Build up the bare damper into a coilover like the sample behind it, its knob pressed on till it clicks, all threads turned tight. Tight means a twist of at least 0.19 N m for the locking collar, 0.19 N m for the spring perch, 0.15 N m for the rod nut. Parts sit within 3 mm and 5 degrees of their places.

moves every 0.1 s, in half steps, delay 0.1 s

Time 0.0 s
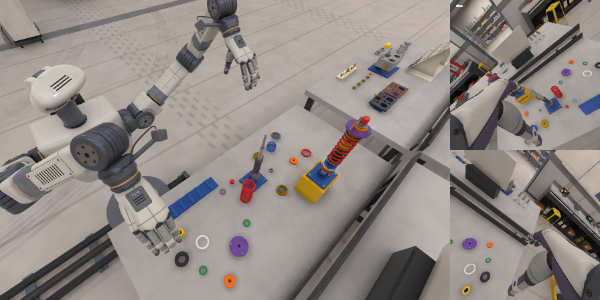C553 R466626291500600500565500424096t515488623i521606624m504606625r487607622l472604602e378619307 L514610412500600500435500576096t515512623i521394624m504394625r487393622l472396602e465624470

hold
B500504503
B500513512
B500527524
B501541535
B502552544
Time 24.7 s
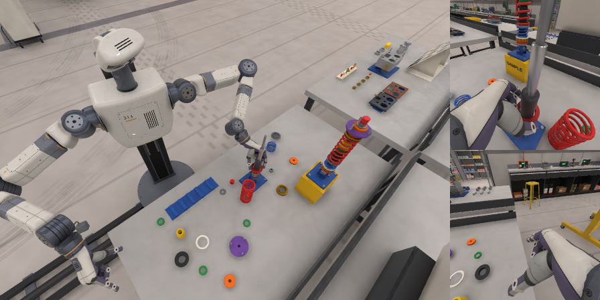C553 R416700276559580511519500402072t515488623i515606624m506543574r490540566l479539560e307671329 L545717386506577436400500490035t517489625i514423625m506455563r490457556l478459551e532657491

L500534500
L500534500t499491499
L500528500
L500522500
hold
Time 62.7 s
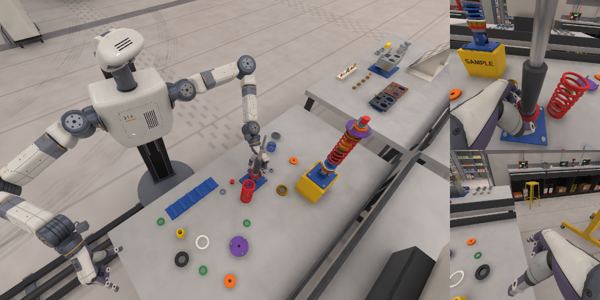C553 R416700276559580511519500402072t515488623i515606624m506543574r490540566l479539560e307671329 L545728386470577443412500547034t515487624i515421625m506455563r490457556l478458550e529650495

L502502500500512500500
L502500500500512500500
L500502500502512500500
L500502500502512500500
L500500498500512500500
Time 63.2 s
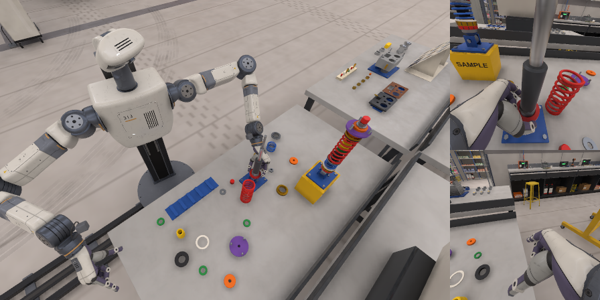C553 R416700276559580511519500402072t515488623i515606624m506543574r490540566l479539560e307671329 L545728386464577447417500556034t515487624i515421625m506455563r490457556l478458550e530649494

L503500503500512500500
L505500507500512500500
L505500505500512500500
L504498499500512500500t498485498
L505498497500518500500e519430431
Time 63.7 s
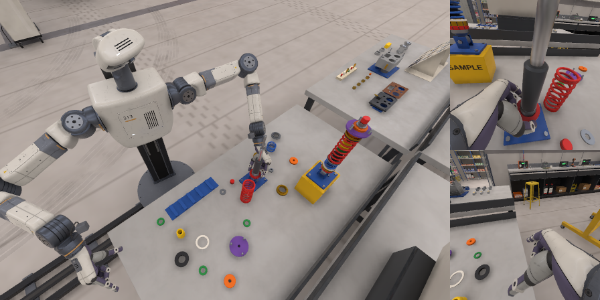C553 R416700275559580511519500402072t515488623i515606624m506543574r490540566l479539560e307671329 L545728386459577451423500563033t516486624i516421625m506455563r490457556l478458550e531645491

L505498497500524500500
L503500495500528500500
L503500497500530500500e512458427
L503500497500528500500
L503500497500528500500e507486450
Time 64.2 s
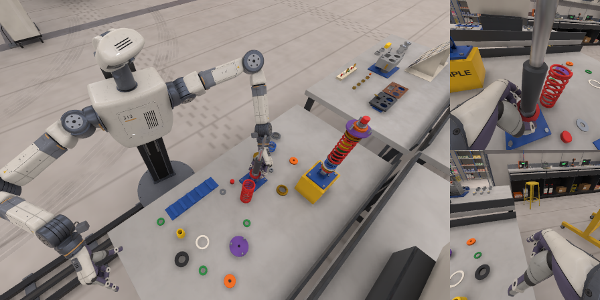C553 R416700276559580511519500402072t515488623i515606624m506543574r490540566l479539560e307671329 L545728385451577459436500577034t515487624i515422625m506455563r490457556l478458550e535631474

L503500497500528500500
L503500497500528500500e506500464
L505500495500544500500e511510451
L506500491500576500500
L503500488500596500500t500491499i501508499
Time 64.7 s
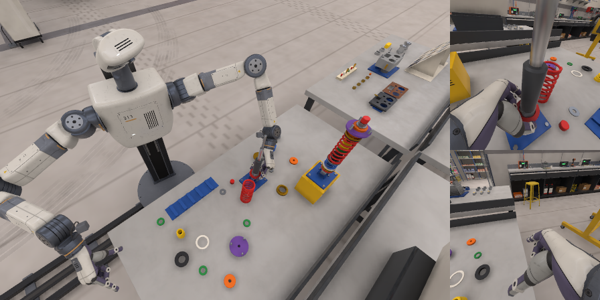C553 R416700276559580511519500402072t515488623i515606624m506543574r490540566l479539560e307671329 L545728385442577473458500591034t515487624i515422625m506455563r490457556l478458550e537629463

L501500488502588500500t500499500i500501500
L499500494500550500500t500502500i500498500
L502500500500502500500t499503500i500496500
L502498509500452500500t499506500i500491500m500501502r500501502l500501501
L503498513498412500500m500501506r500501504l500501503
